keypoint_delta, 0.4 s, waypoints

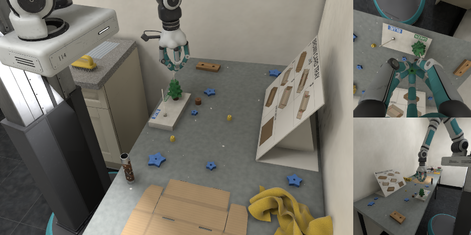R -47 571 996, 1 100 -1, 84 0 54, 16, tips 0 -16 146, 15 -5 146, 10 13 146, -10 13 146, -15 -5 146. Base. Camera 1568, -5 64 77, 100 7 0

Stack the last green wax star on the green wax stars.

R492487527510499508485500493t500504498i494502497m496495496r503496497l507501496 B500500500
